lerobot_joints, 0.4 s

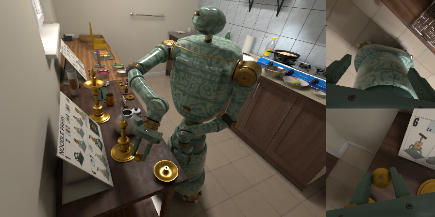R joints 86 3 -93 72 67 -79 93, 623 51 954, 62 10 -78, 17 -99 0, 37. L joints -3 1 -32 97 29 -106 65, 274 80 653, 0 0 -100, 0 -100 0, 110. Torso joints 336. Base. Camera 959 369 1501, -69 -46 -56, -61 79 9
{"right_j1.pos": 86.0, "right_j2.pos": 3.0, "right_j3.pos": -92.9, "right_j4.pos": 72.3, "right_j5.pos": 66.7, "right_j6.pos": -79.2, "right_j7.pos": 92.8, "right_grip.pos": 33, "left_j1.pos": -3.4, "left_j2.pos": 1.2, "left_j3.pos": -31.9, "left_j4.pos": 96.7, "left_j5.pos": 29.1, "left_j6.pos": -105.8, "left_j7.pos": 65.3, "left_grip.pos": 100, "t1.pos": 336.4, "forward.pos": 0.0, "left.pos": 0.0, "turn_left.pos": 0.0}

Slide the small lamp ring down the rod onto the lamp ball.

{"right_j1.pos": 95.7, "right_j2.pos": 8.4, "right_j3.pos": -88.9, "right_j4.pos": 82.8, "right_j5.pos": 80.1, "right_j6.pos": -94.7, "right_j7.pos": 103.1, "right_grip.pos": 23, "left_j1.pos": -3.3, "left_j2.pos": 1.2, "left_j3.pos": -31.9, "left_j4.pos": 96.6, "left_j5.pos": 29.0, "left_j6.pos": -105.6, "left_j7.pos": 65.3, "left_grip.pos": 100, "t1.pos": 336.8, "forward.pos": 0.0, "left.pos": 0.0, "turn_left.pos": 0.0}
